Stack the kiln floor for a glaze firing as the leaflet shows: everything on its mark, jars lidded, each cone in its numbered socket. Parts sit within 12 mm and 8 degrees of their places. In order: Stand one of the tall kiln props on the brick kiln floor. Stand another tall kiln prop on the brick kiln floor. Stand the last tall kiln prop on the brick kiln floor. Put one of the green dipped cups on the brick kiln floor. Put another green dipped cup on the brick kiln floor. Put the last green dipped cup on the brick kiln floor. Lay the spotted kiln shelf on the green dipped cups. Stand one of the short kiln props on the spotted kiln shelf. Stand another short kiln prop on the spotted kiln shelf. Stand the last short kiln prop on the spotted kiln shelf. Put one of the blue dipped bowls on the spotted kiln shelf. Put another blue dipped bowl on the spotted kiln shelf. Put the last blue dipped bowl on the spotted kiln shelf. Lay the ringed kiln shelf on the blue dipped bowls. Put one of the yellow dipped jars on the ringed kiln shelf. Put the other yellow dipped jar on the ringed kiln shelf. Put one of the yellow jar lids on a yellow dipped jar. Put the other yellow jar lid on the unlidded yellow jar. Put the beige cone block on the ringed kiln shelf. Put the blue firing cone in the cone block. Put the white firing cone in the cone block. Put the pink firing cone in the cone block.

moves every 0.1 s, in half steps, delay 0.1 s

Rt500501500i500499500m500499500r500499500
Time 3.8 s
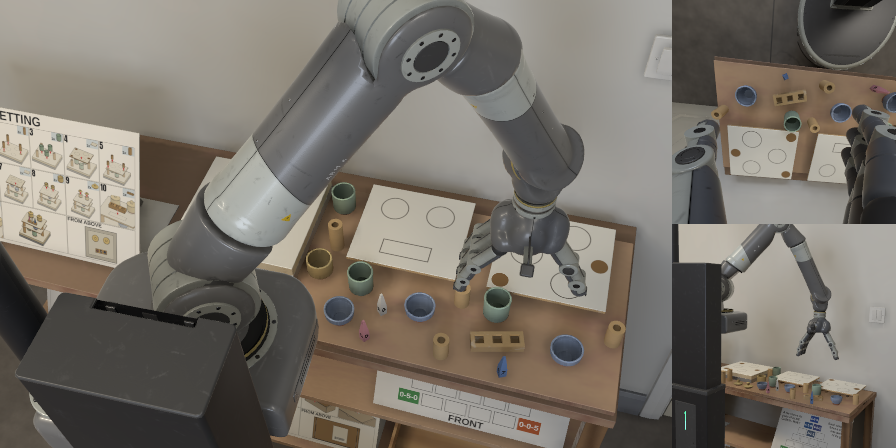C551 R557765429500600500403500525152t500408676i530590678m500590678r470590678e510615397

R495502504500504500500t500509500i500491500m500491500r500491500
R487504510500510500500t500512500i500488500m500488500r500488500
R479506519502518499500t500511499i500489499m500489499r500489499
R471510525502526499500t500508499i500490499m500490499r500490499
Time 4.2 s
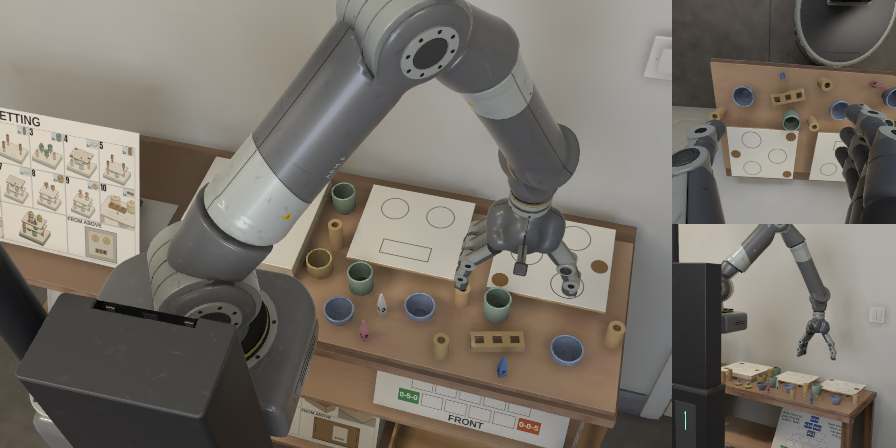C551 R554766431500600500406500533136t500419676i530578678m500578678r470578678e509615399

R463512531502530499500t500507500i500489500m500489500r500489500
R459514535502534499500t500507500i500488500m500488500r500488500
R459514535502536499500t500507500i500488500m500488500r500488500
R457514536502536499500t500507500i500488500m500488500r500488500
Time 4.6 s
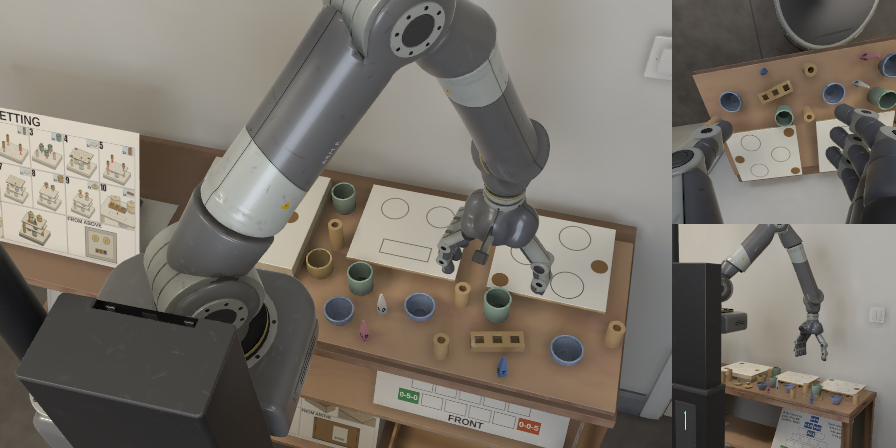C551 R546769438501600501417500556115t500427676i530565678m500565678r470565678e505615407

R458514538502536499500t500508499i500488500m500488500r500488500
R457516536502536499500t500508499i500488500m500488500r500488500
R457516536502536499500t500509499i500488500m500488500r500488500
R457514536502536499500t500510500i500488500m500488500r500488500
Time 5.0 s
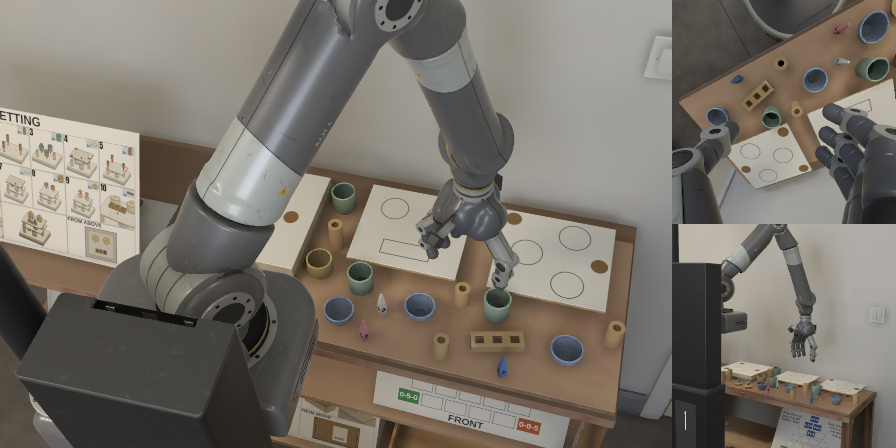C551 R536773447503600502436500577092t500435676i530551678m500551678r470551678e500615416

R457514536503536498500t500511500i500488500m500488500r500488500
R457514536503536498500t500512500i500488500m500488500r500488500
R457514536502536499500t500511500i500489500m500489500r500489500
R458514538502536499500t500512500i500495500m500495500r500495500
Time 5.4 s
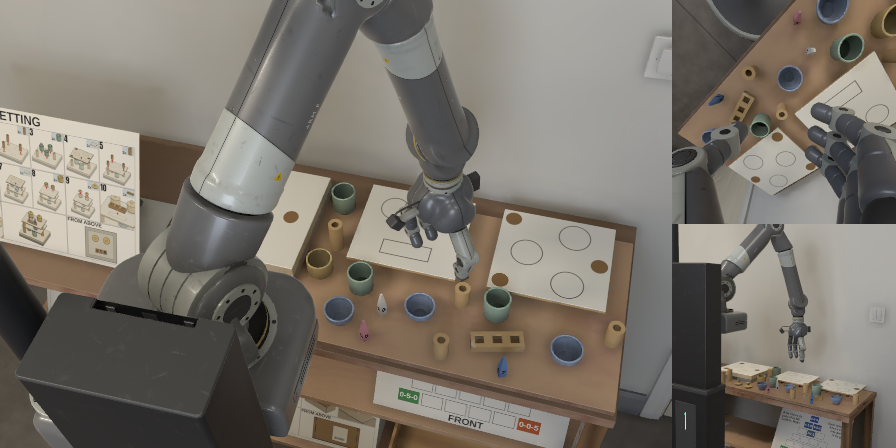C551 R527776454505600502461500592066t500447676i530537678m500537678r470537678e493616426

R457516536500536497500t500512500i500496500m500496500r500496500
R457516536500536497500t500512500
R458514538500536497500t500503500i500499500m500499500r500499500
R458514538499536498500t500506499i500496499m500496499r500496499
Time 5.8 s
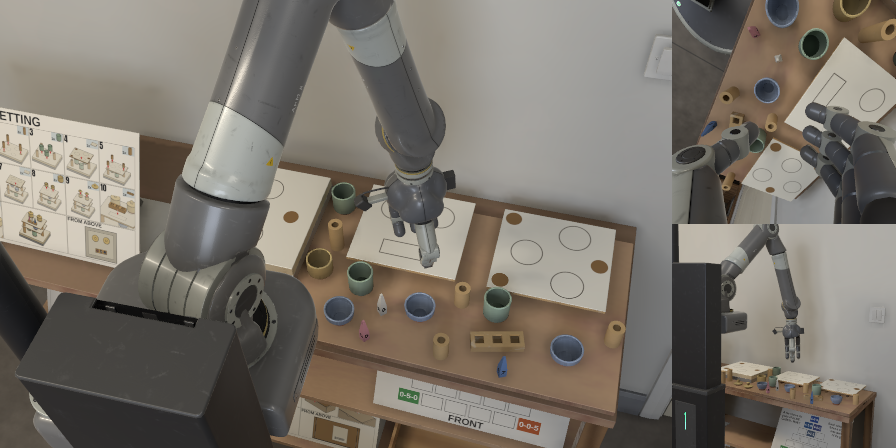C551 R517779463507600501489500599051t500459676i530533678m500533678r470533678e484619437

R457514536499536498500t500504500i500499500m500499500r500499500
R455514537500536497500t500505500i500501500m500501500r500501500
R457516536500536497500t500501500i500501500m500501500r500501500
R458516538500536497500t500509498i500496499m500496499r500496499
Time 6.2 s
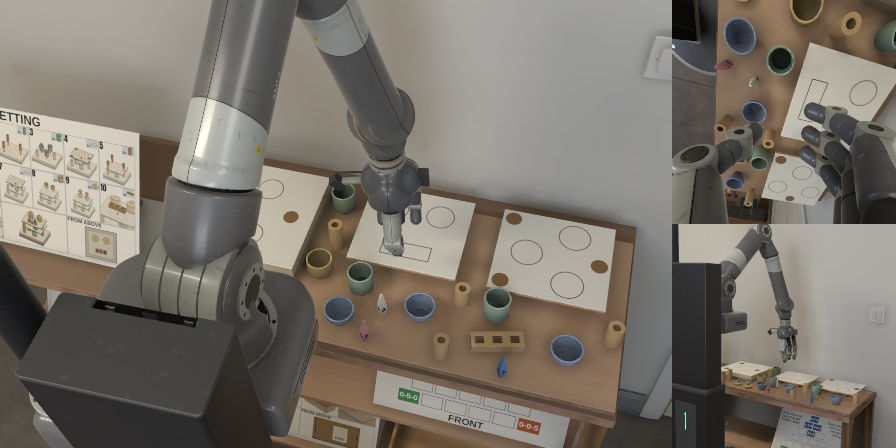C551 R508783471509600498517500599047t500463676i530533678m500533678r470533678e472623447

R458516538500536497500t500501500i500500501m500500501r500500501
R458514538499536498500t500506499i500497500m500497500r500497500
R457514536499536498500t500498501i500502500m500502500r500502500
R457514536500536497500i500502500m500502500r500502500e435528530
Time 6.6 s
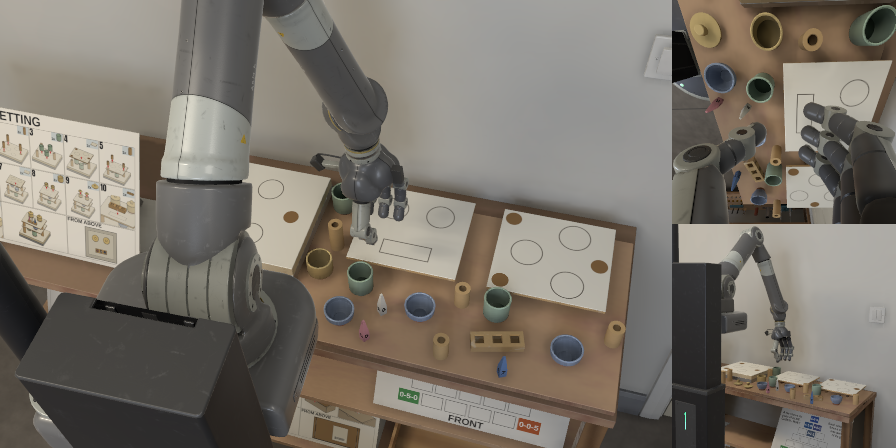C551 R498786479509599495544500590040t500467675i530531678m500531678r470531678e459628454

R457516536499536498500t500498501e437530529
R458516538499536498500e441532525
R458518538499536498500e444534523
R458518538499536498500e446536522
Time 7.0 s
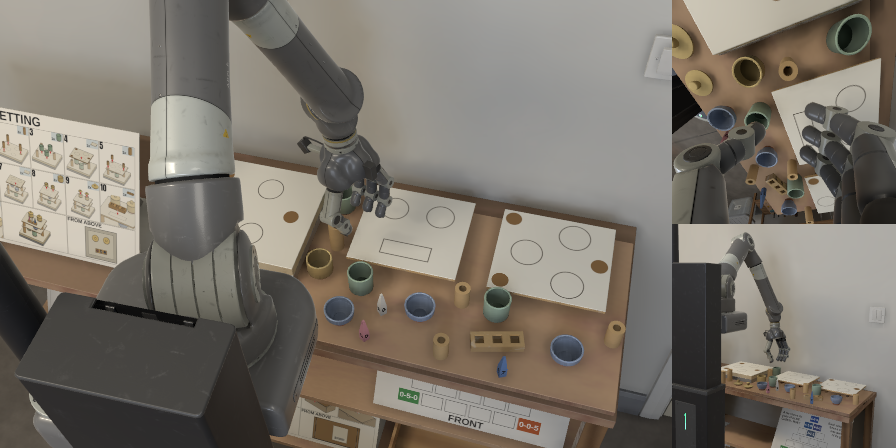C551 R489790487509599491568500573045t500465676i530533678m500533678r470533678e445636460

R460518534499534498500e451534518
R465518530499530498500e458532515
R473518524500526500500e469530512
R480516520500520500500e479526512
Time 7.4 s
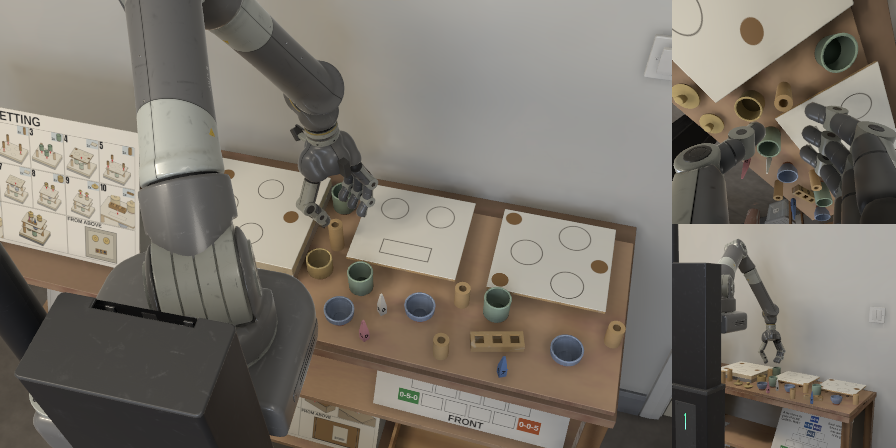C551 R481794493507599488584500555045t500465676i530533678m500533678r470533678e435643464

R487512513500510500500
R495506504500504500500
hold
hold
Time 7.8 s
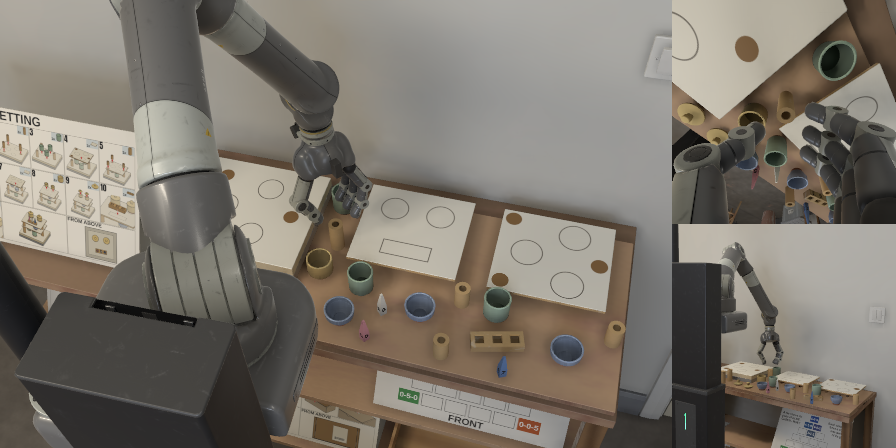C551 R479795495507599487586500550045t500465676i530533678m500533678r470533678e434646465

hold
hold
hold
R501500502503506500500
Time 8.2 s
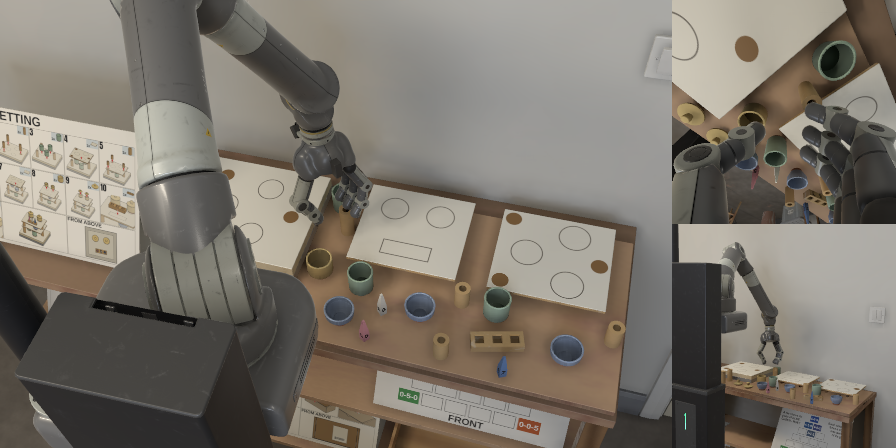C551 R479795495507599488586500551045t500465676i530533678m500533678r470533678e434645465

R502498506503512500500
R505496506501518502500
R507498509504522502500
R509498511504526502500
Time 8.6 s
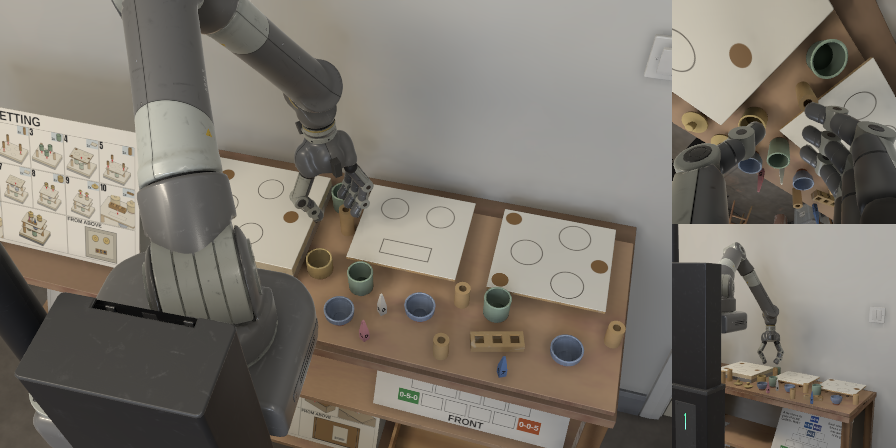C551 R480795497505599489592500539045t500465676i530533678m500533678r470533678e435646465

R509496511504530502500
R510496513507532502500
R510496513507532502500
R510496513506532501500
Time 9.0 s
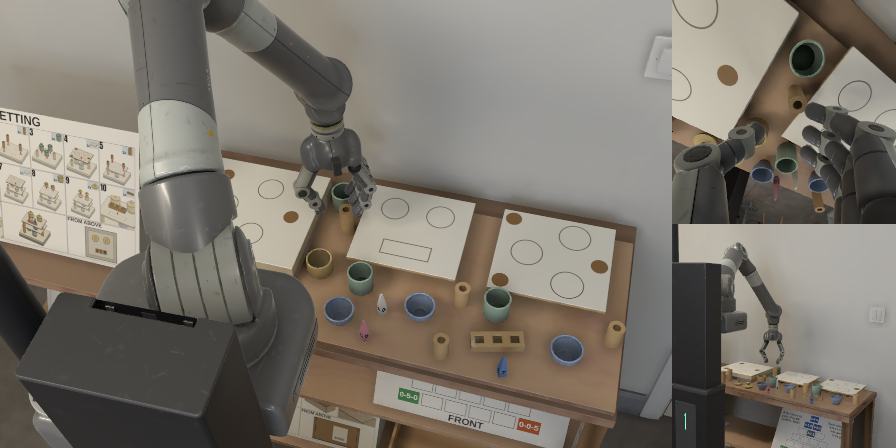C551 R482794499501600493599500516045t500465676i530533678m500533678r470533678e437646466

R507496512506532501500
R507498512507532499500
R510500513506532498500
R509502511504528499500
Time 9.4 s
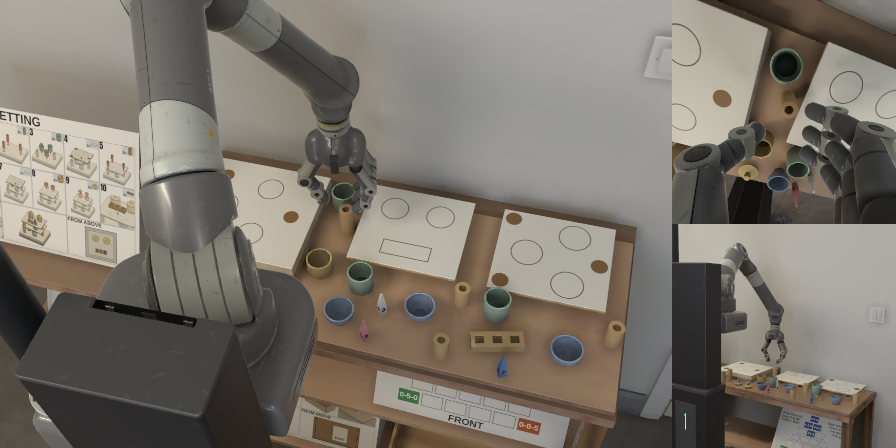C551 R484794502500600497600500491045t500465676i530533678m500533678r470533678e437647466

R506502511504524499500
R505506506504518499500
R504508505503514500500
R502506503
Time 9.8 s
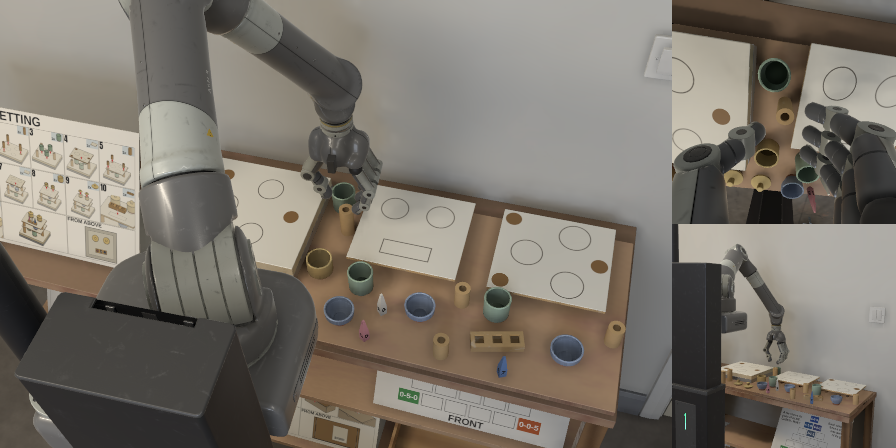C551 R485795504500600500597500476045t500465676i530533678m500533678r470533678e437648467

hold
hold
hold
R499520498
R499542498
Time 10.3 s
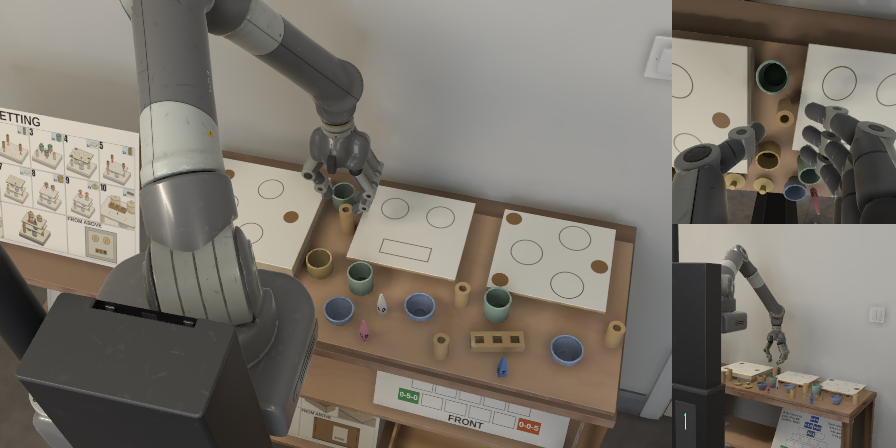C551 R485796505500600500597500475045t500465676i530533678m500533678r470533678e437650467

R500552500
R501548502
R500538500
R499526498
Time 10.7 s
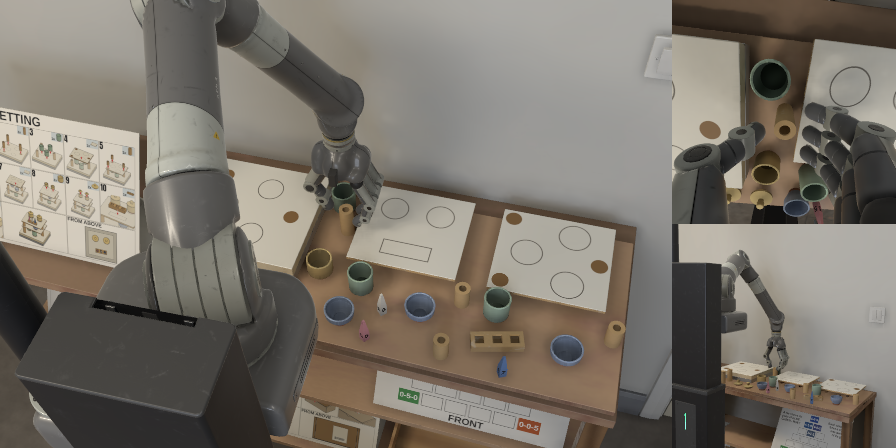C551 R485807504500600499597500475045t500465676i530533678m500533678r470533678e439657471

R500512500
hold
R500500500
Rt500504500i500496500m500496500r500496500
Rt500512500i500488500m500488500r500488500
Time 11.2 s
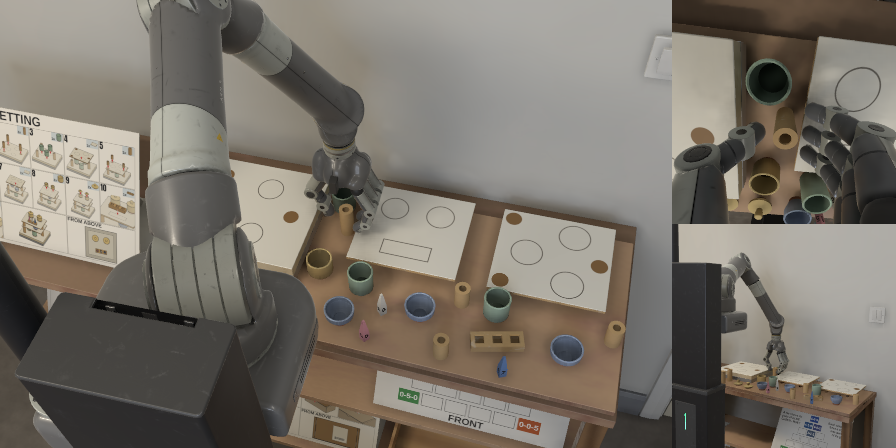C551 R485809504500600500597500475045t500465676i530533678m500533678r470533678e440659471

Rt500512500i500488500m500488500r500488500
Rt500501500i500499500m500499500r500499500
Rt500505498i500497499m500497499r500497499
Rt500508497i500497498m500495498r500497498
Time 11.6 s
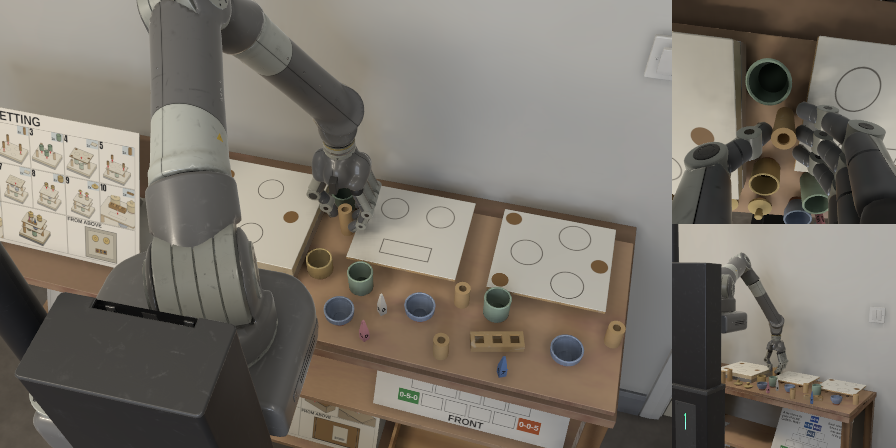C551 R485809504500600500597500475029t500473676i530524678m500525678r470524678e440658471

R500496500t500513496i500493498m500492498r500493498
R500482500e488488494
R500462500t500508498m500492498
R492442503500502500500i500498500m500490497r500498500
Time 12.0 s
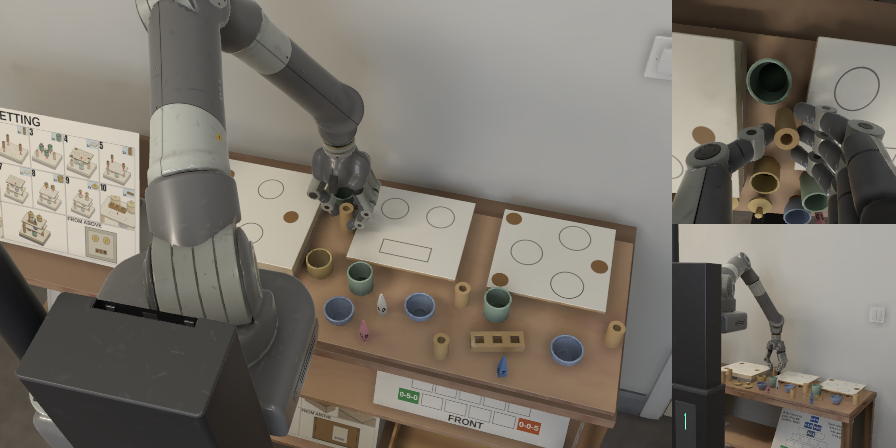C551 R485806504500600500597500475024t500479674i530519676m500526679r470519676e438656470

R479430512500504500500i500498500m500489497r500498500
R453436524500508500500
R427448539500512500500t500507498m500488497
R411466549499516498500
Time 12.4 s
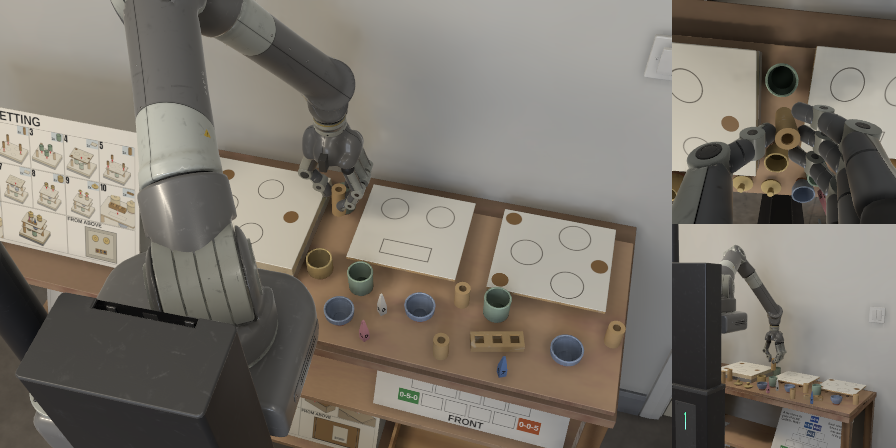C551 R477792508500600501596501470023t500479674i530517676m500526679r470517676e428648464

R407482552499516498500
R405492551498516501500
R405498551498516501500
R405498551500516500500
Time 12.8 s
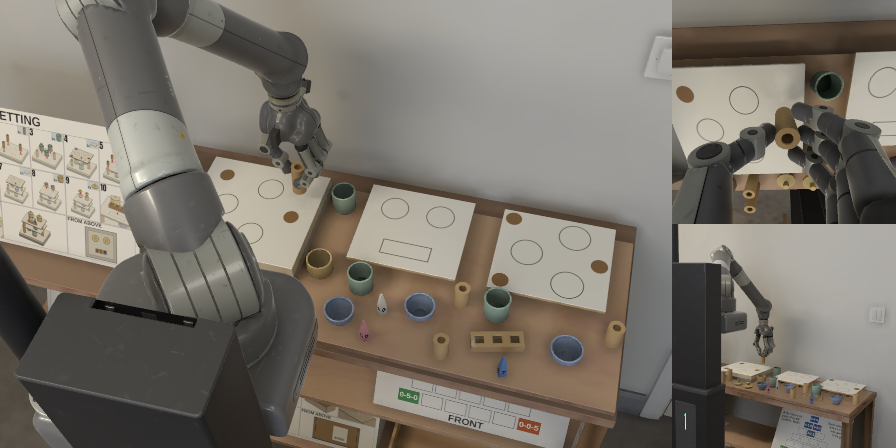C551 R457789519500600500591500459023t500479675i530517676m500526679r470517676e413652461

R402500551500516500500e442538487
R404500552503516500500e446540489
R407502550503516500500
R418504544500514500500
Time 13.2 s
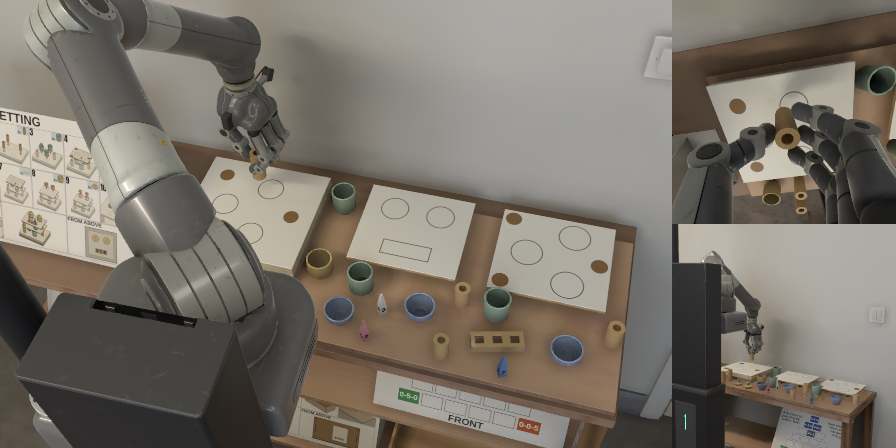C551 R435789531500600500585500447023t500479675i530517676m500526679r470517676e401661459

R431508536500512500500
R451510528501508502500
R468512517501506502500
R486508508i500499500m500487496r500499500
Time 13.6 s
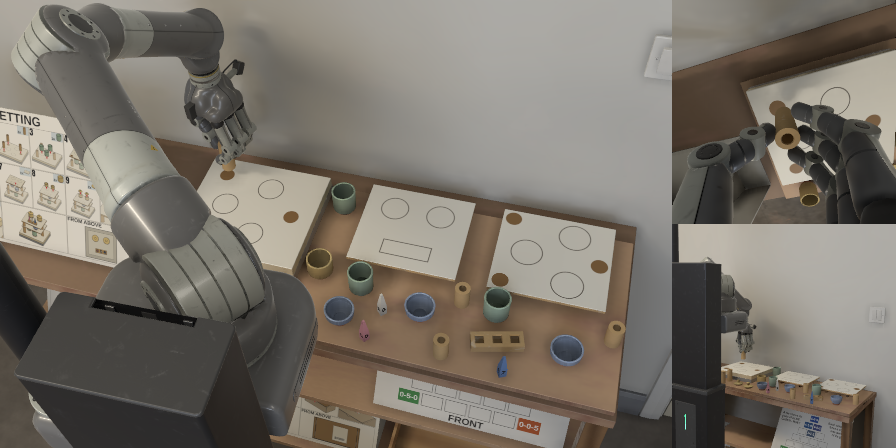C551 R421791538500600499580499440023t500479675i530517676m500526679r470517676e397668459

hold
hold
hold
hold
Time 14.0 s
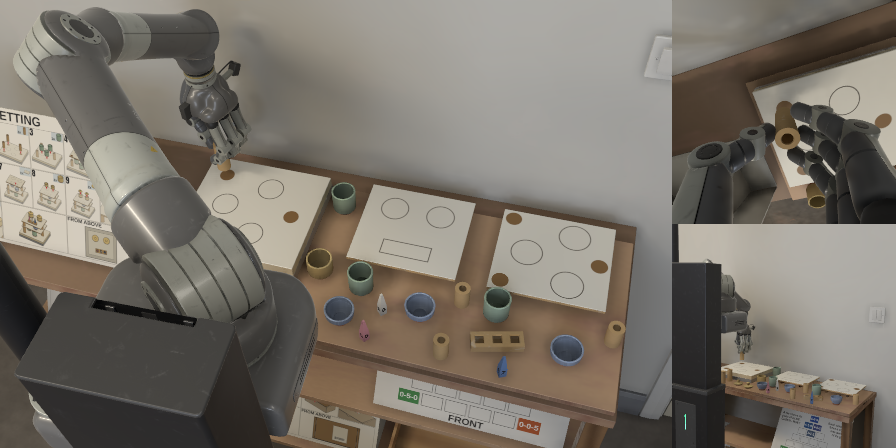C551 R420791538500600500580500440023t500479675i530516676m500525679r470516676e397668459

R498508501498500497500
R497516502494500492500
R497524502495500494500
R498526501498500497500
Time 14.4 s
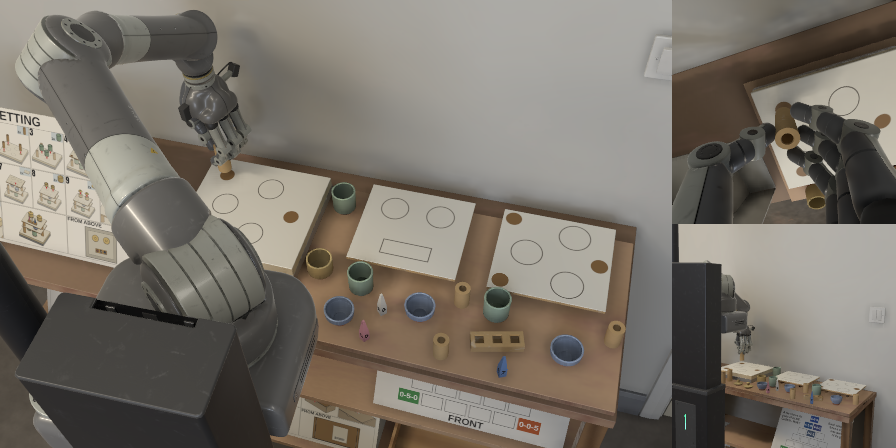C551 R420794539503600497580495440023t500479675i530516676m500525679r470516676e397673459

R500520500
R500514500t500505499m500490497
R500508500t500502500m500497499
Rt500499500i500501500m500501500r500501500
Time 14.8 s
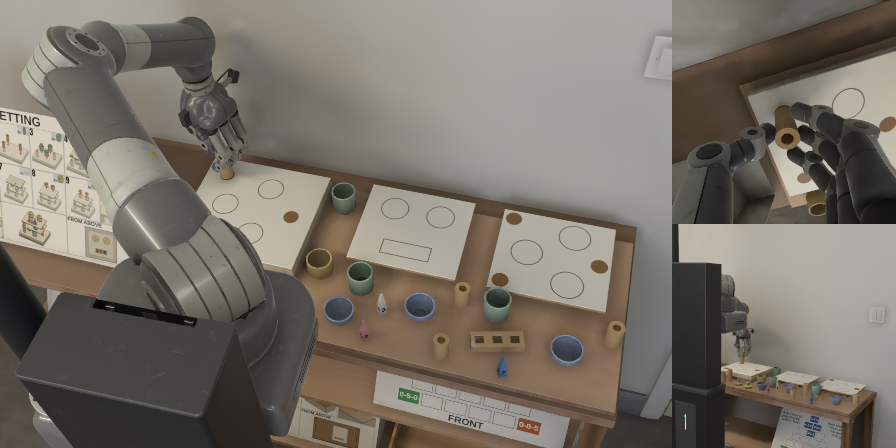C551 R420798539504600496580494440024t500478675i530516676m500525679r470516676e397676460

Rt500498500i500502500m500502500r500502500
Rt500497500i500504500m500503500r500504500
Rt500496500i500505500m500504500r500505500
Rt500491500i500511501m500506499r500511501
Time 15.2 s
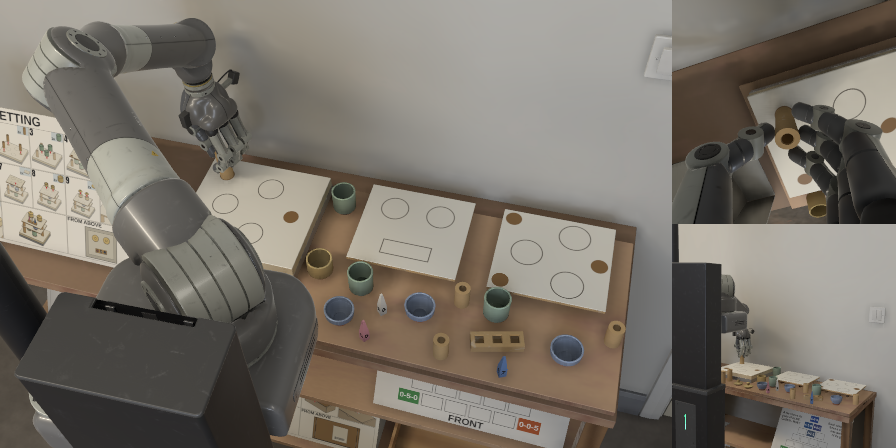C551 R420798539504600496580495440030t500476675i530519676m500529679r470519676e397676460

Ri500511501m500503499r500511501
Ri500509501m500501499r500509501
Rt500496501i500505501m500499500r500505501
R500496500t500496501i500504501m500501500r500504501
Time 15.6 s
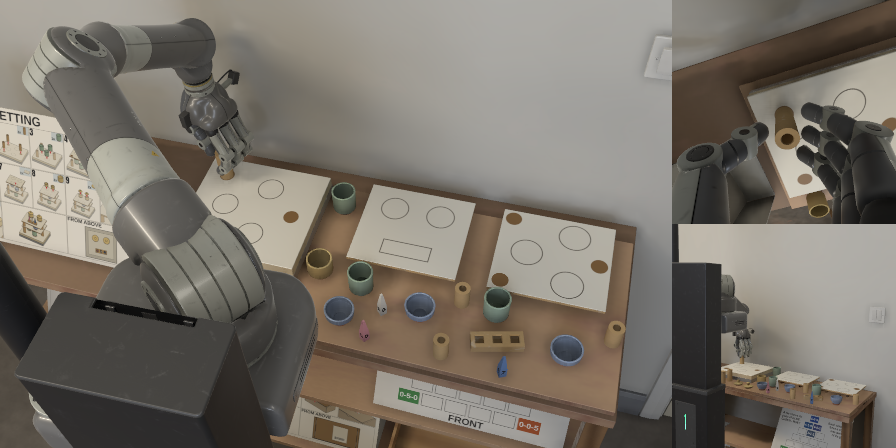C551 R420798539504600496580495440040t500468675i530530677m500532678r470530677e397676460

R500478500i500503501r500503501
R500458497
R500438487498500501500
R501432472497502502500i500501500r500501500
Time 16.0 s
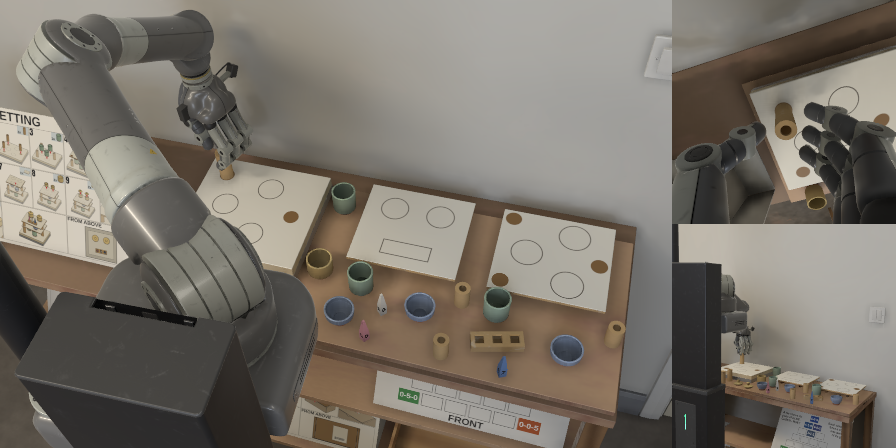C551 R420790538504600496580495440044t500466676i530532678m500533678r470532678e396669458

R502446440492504506500
R501468410489504511500e491438469
R500490396487504513500
R499506392487506513500
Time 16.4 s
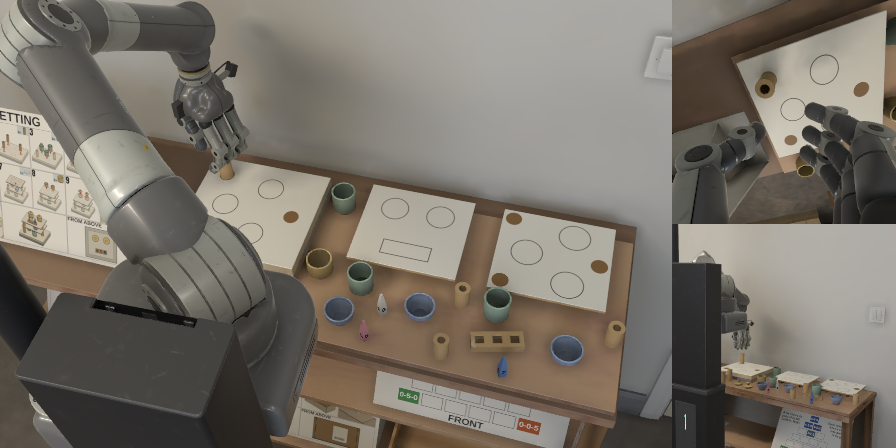C551 R420782520496599490578497438044t500465676i530533678m500533678r470533678e395655452

R499518392487506513500
R500522393486506511500
R500522393484506512500
R502522395485504514500
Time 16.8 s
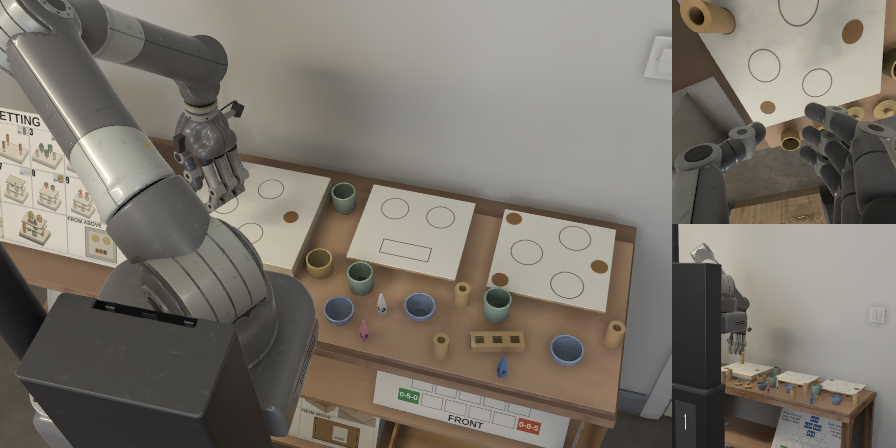C551 R420786496487597482575498434044t500465676i530533678m500533678r470533678e396647449

R503524394488506514500
R502524395488506514500e514490505
R501522403489504511500e513496507
R499522417490504510500e514504512
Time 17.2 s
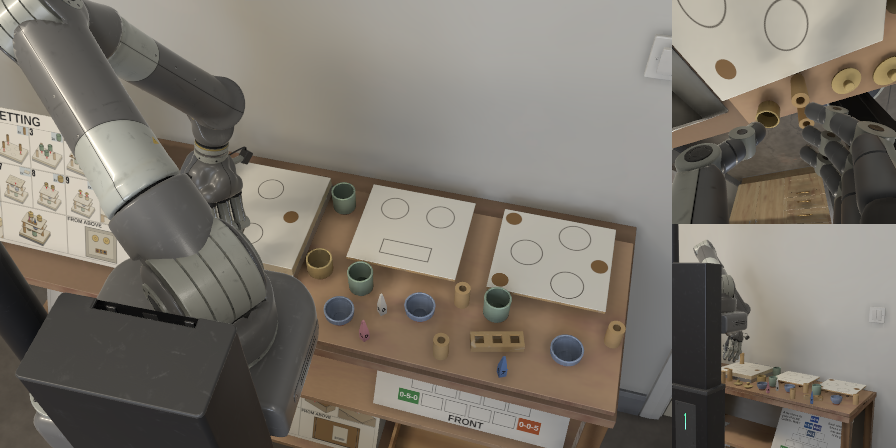C551 R420791473476594475573500431044t500465676i530533678m500533678r470533678e400644450

R499522437492504509500e514508515
R501522456494502505500
R503512478497502502500
R499504493
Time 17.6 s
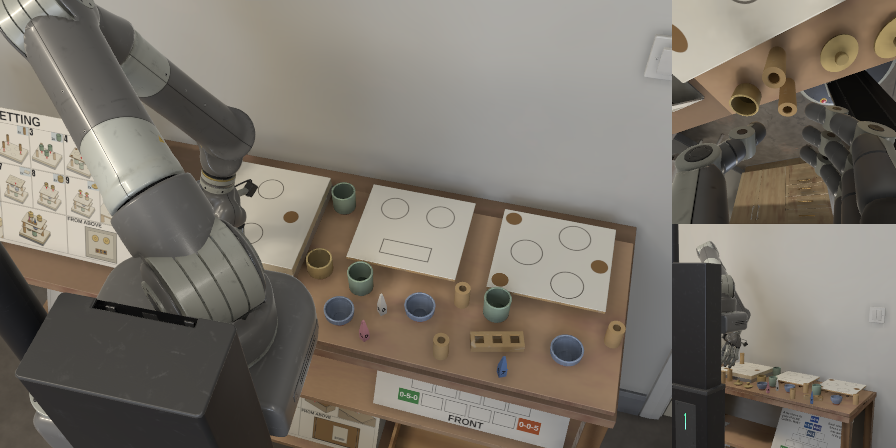C551 R420795463471591472571500430044t500465676i530533678m500533678r470533678e402646452

hold
hold
R502520499
R502542499
R501550502
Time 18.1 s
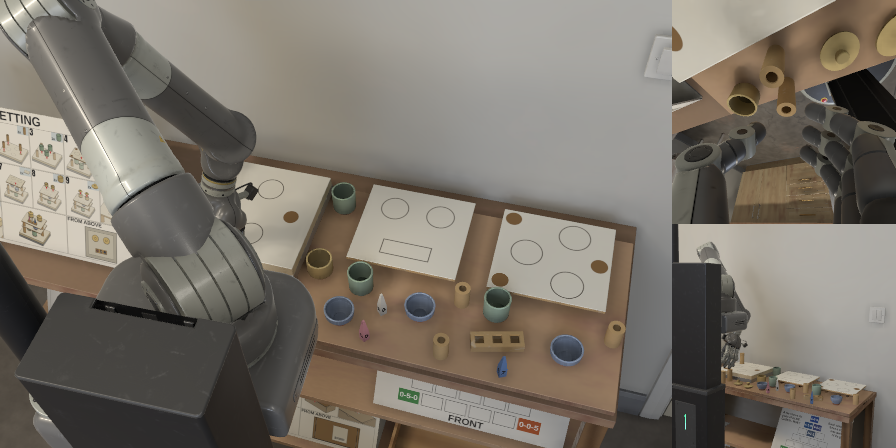C551 R420799462471591471571500430044t500465676i530533678m500533678r470533678e402650454

R500548500
R500538500
R500526500500500500500
R500514500
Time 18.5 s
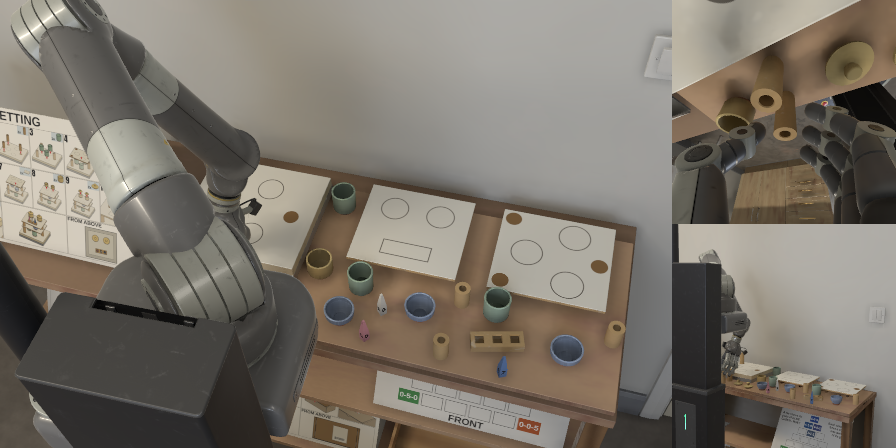C551 R420808463471591471571500430044t500465676i530533678m500533678r470533678e402658458

hold
hold
Rt500505500i500496500m500496500r500496500
Rt500513500i500488500m500488500r500488500
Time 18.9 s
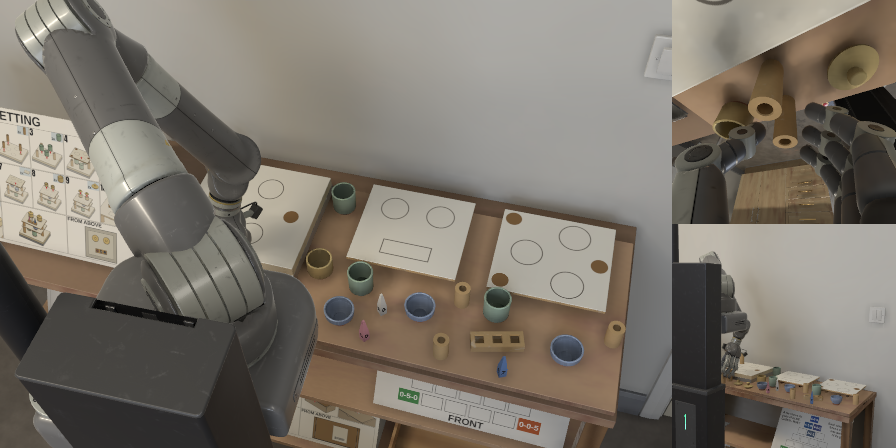C551 R420809463471591471571500430044t500465676i530533678m500533678r470533678e402658458

Ri500488500m500488500r500488500
Rt500503500i500499500m500499500r500499500
Rt500506498i500497499m500497499r500497499
Rt500509496i500496498m500494498r500496498
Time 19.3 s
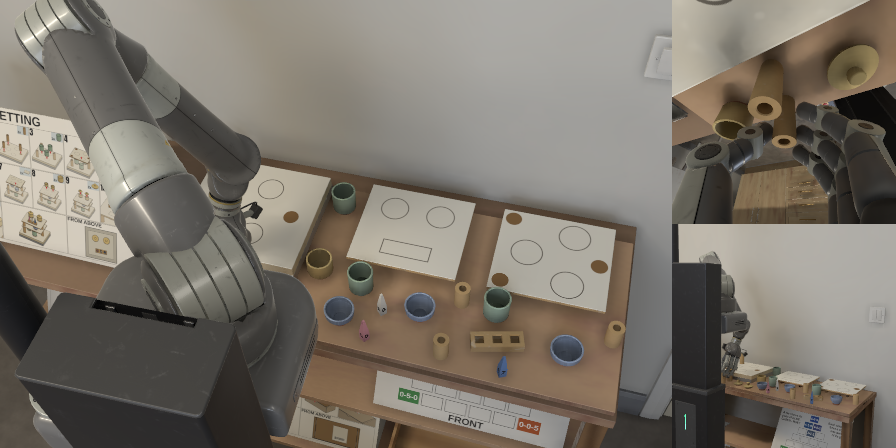C551 R420809463471591471571500430027t500475676i530524678m500525679r470524678e402658458

R500498500t500513496i500492498m500492498r500492498
R500482500t500510497m500492498
R500464500m500491497
R501444502m500488497
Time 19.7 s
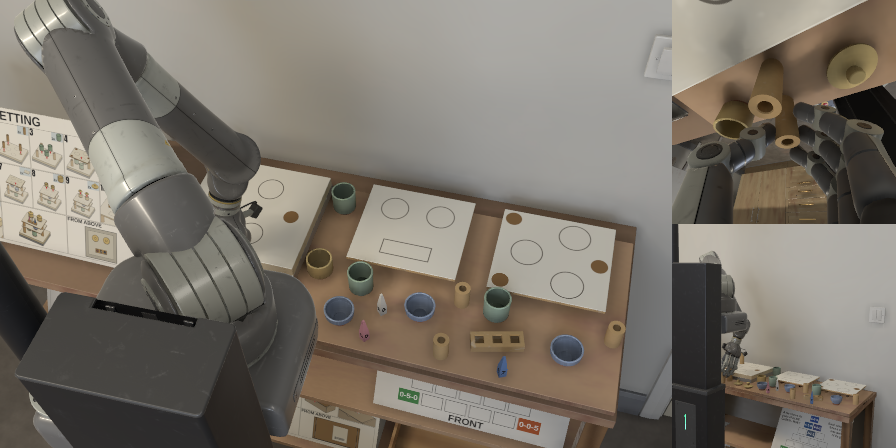C551 R420807463471591471571500430023t500480675i530518676m500526679r470518676e402654457

R499430506i500499500r500499500
R492426529500502500500
R485432552500504500500e493462472
R481454576498506501500
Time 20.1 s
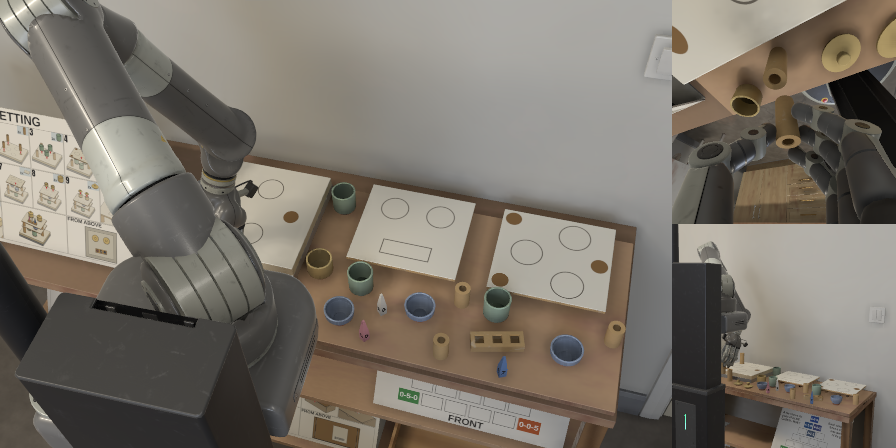C551 R419792467471592472570501429023t500480675i530517676m500526679r470517676e402643450

R476478592497508500500
R475496601499510498500
R475506595500510500500
R478512583501508502500
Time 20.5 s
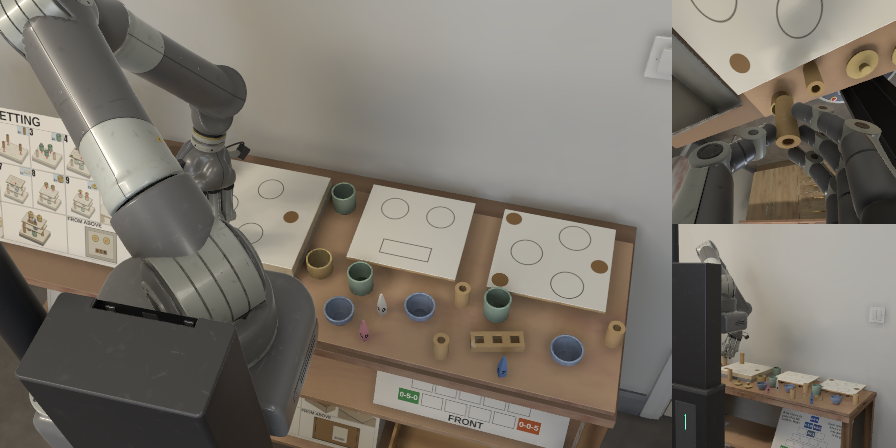C551 R413787487470591473566499424023t500480675i530516676m500526679r470516676e402648453

R483514569501508502500i500499500m500487496r500499500
R487516551
R492516532
R497510515503502500500
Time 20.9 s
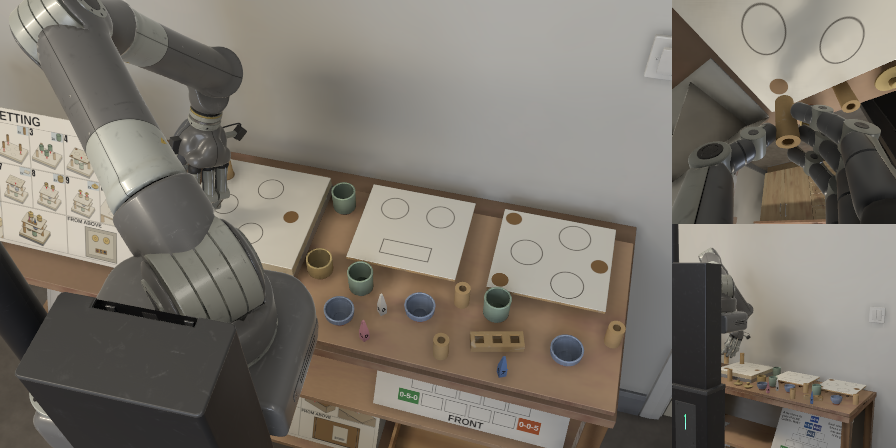C551 R409791501468591474562499422023t500480675i530516676m500526679r470516676e403656458

hold
hold
R500502500497500500500
R498508501494500495500
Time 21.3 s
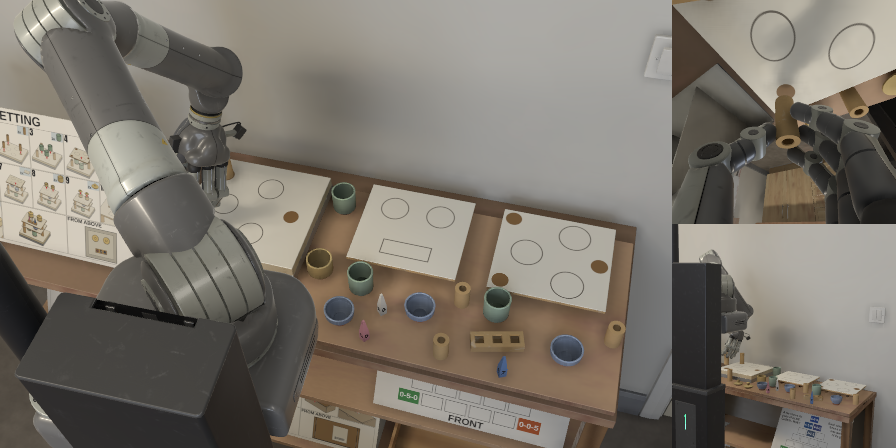C551 R409791502468591475562500421023t500480675i530516676m500526679r470516676e403657458

R498514504492500493500
R497516502492500496500
R500520503
R501522502499500498500
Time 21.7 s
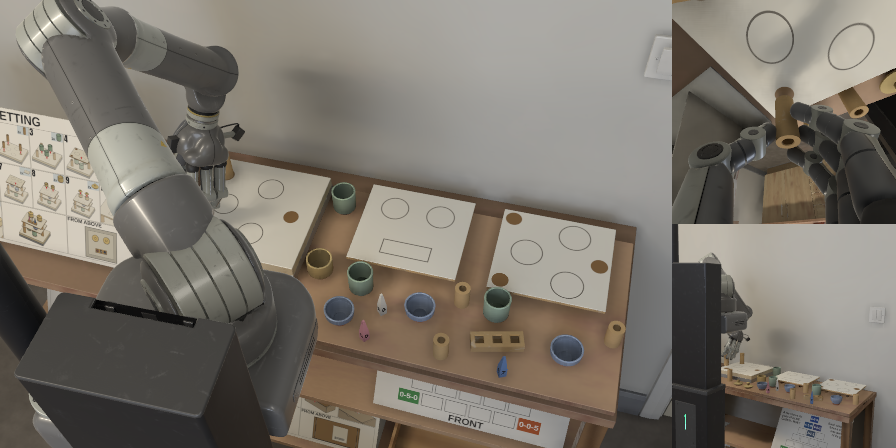C551 R409795502471591469562493422023t500480675i530516676m500526679r470516676e402662460

R500518500
R499512498500500500500t500505499m500489497
Rt500502500m500496499
Rt500499500i500501500m500501500r500501500
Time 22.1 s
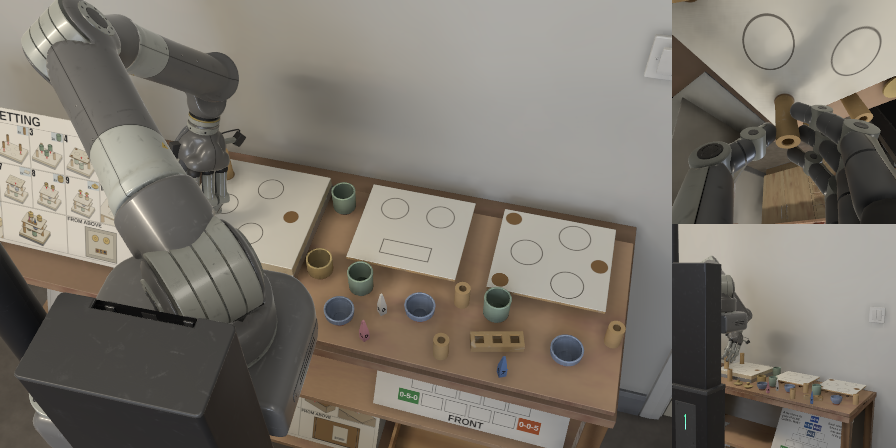C551 R409798502472591469562492422023t500479675i530516676m500526679r470516676e402664460

R500500500t500498500i500502500m500502500r500502500
Rt500497499i500504500m500503500r500504500
Rt500496499i500505500m500504499r500505500
Rt500491500i500511501m500507499r500511501
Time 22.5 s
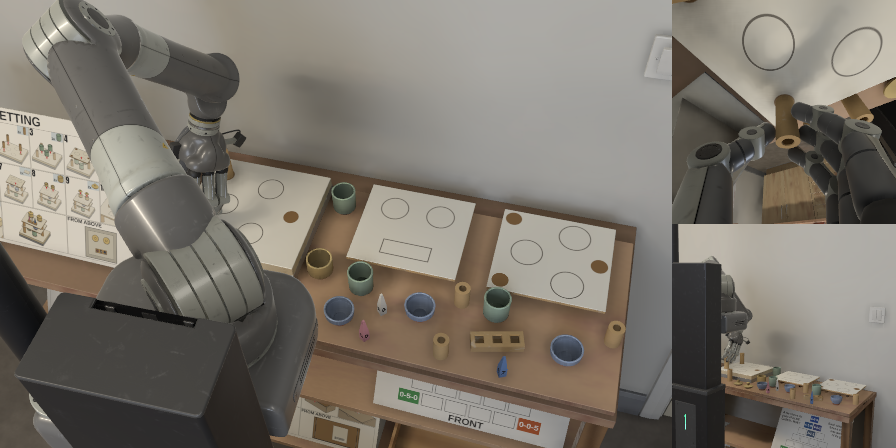C551 R409798502472591469562492422029t500477675i530518676m500529679r470518676e402664460

Rt500491501i500511502m500504500r500511502
Rm500501500
Rt500496501i500505501m500498500r500505501
R500496500
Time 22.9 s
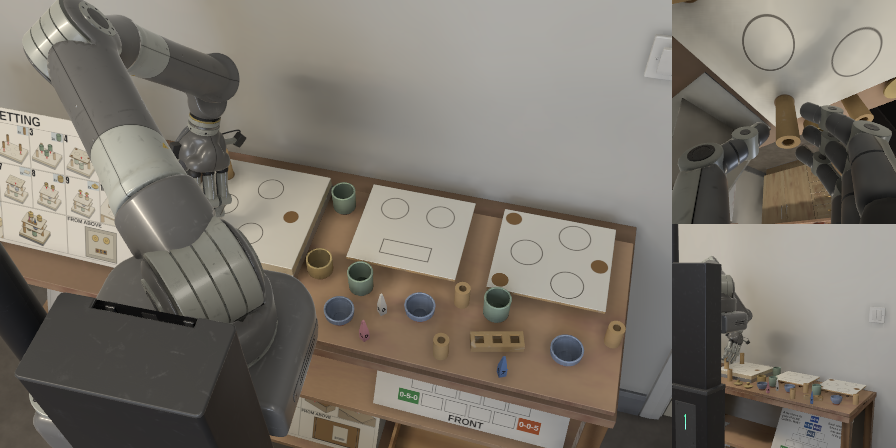C551 R409798502472591469562492422041t500469675i530529678m500533679r470529678e402664460

R500482500
R502466499t500497500i500503500m500501500r500503500
R505448494
R509440483e496452478
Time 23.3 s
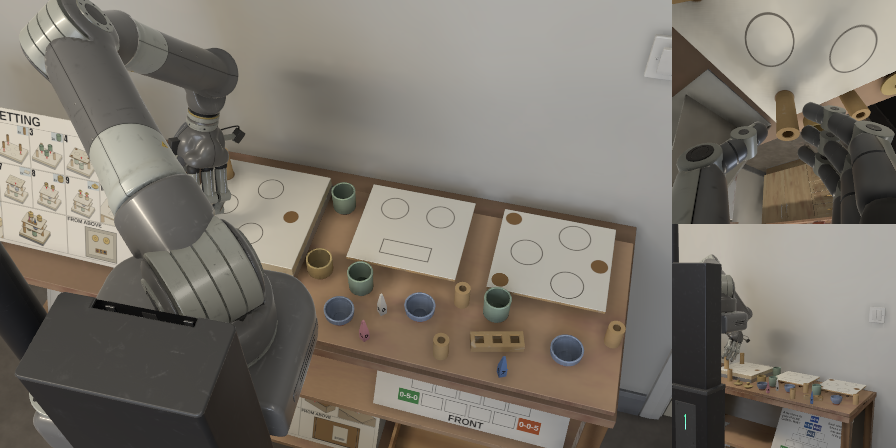C551 R409793502472591469562493422042t500467676i530531678m500532678r470531678e402659458

R525456458502500503500e499448476
R540480434504500505500
R548506425504500502500
R546526426504500502500
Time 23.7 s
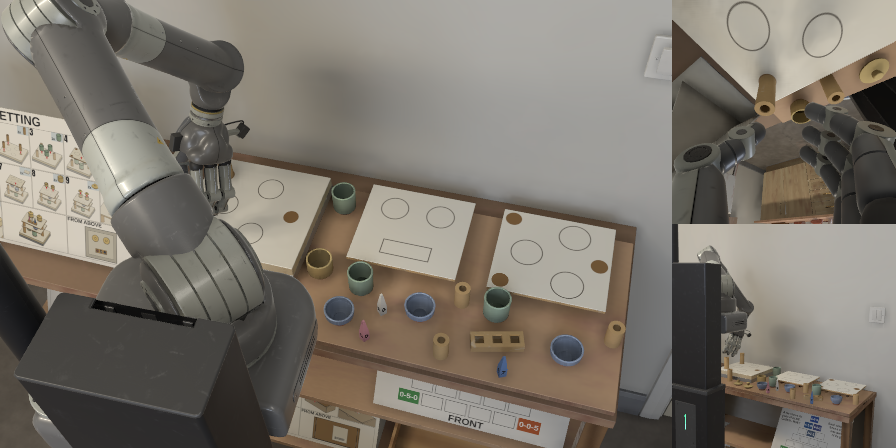C551 R415785492470591472561496421044t500465676i530533678m500533678r470533678e403648454

R540534431502500503500
R534534443502500503500
R526530459
R518526474502500499500
